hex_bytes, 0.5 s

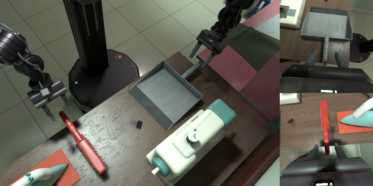R -238 750 317, 29 89 -35, -77 0 -64, 56. L 299 767 584, -36 87 -33, -67 0 74, 59. Camera 870, 5 88 47, 100 -6 0

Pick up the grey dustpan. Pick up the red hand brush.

7DE7FC8158047F87FE7EA7E780781A8037F181E7EA
